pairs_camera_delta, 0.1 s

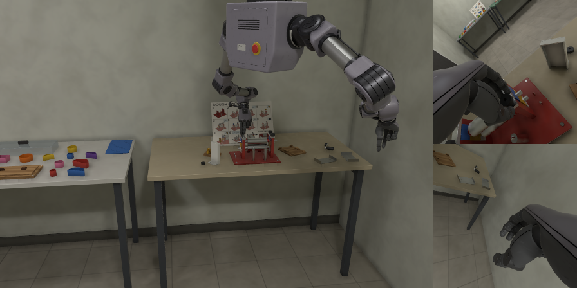R 681 9 1479, 0 94 34, 55 -29 79, 36, tips 15 21 125, 23 72 126, 5 72 125, -11 40 66, -27 38 59. L 155 -75 2152, 1 95 33, -4 -33 94, 24, tips 14 -27 124, 22 -66 125, 5 -65 125, -12 -43 56, -28 -40 51. Base. Camera 822, 0 -94 -34

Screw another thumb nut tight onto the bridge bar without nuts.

R: position x=+0 y=+0 z=+0 thumb thumb_x=+0 thumb_y=+0 thumb_z=+0 index index_x=+0 index_y=+0 index_z=+0 middle middle_x=+0 middle_y=+0 middle_z=+0 ring ring_x=+0 ring_y=+0 ring_z=+0 little little_x=+0 little_y=+0 little_z=+0 | L: position x=-1 y=-2 z=-1 rotation rx=+0.3 ry=-26.1 rz=-8.8 grip=+11 thumb thumb_x=+0 thumb_y=+6 thumb_z=+1 index index_x=+1 index_y=-6 index_z=+0 middle middle_x=+0 middle_y=-6 middle_z=+0 ring ring_x=+0 ring_y=+2 ring_z=+4 little little_x=+0 little_y=+1 little_z=+4 | base forward=+0 left=+0 turn_left=+0.0
